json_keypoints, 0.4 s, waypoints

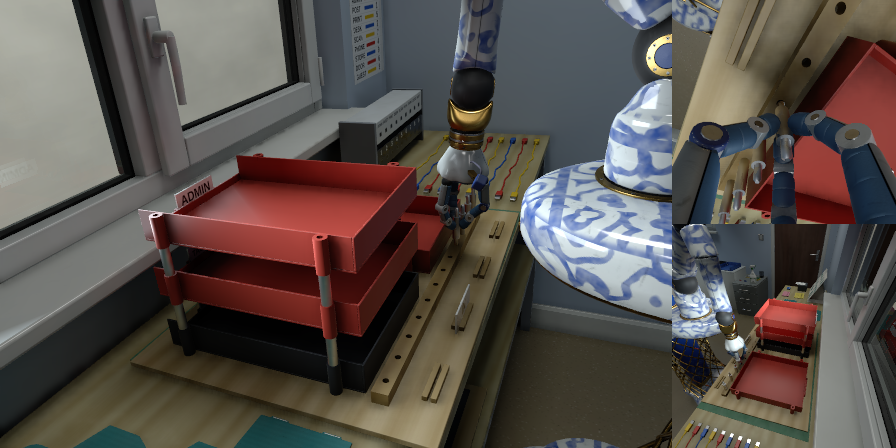R 363 -125 79, 9 0 -100, 100 0 9, 8, tips 0 -12 146, 11 6 146, -10 6 146. Base. Camera 152 784 519, 41 -81 -42, -90 -42 -8
{"arm": {"points": [351.9, -125.2, 198.6, 348.6, -125.1, 77.8, 376.7, -125.0, 80.3], "thumb": [0.0, -12.3, 145.6], "index": [10.7, 6.2, 145.9], "middle": [-10.3, 5.7, 145.9]}, "base": [0.0, 0.0, 0.000]}

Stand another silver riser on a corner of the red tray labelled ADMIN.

{"arm": {"points": [394.7, -102.8, 266.9, 395.1, -102.8, 146.5, 415.0, -102.7, 148.2], "thumb": [0.0, 1.2, 138.0], "index": [-7.3, -4.4, 133.8], "middle": [7.5, -4.4, 134.1]}}
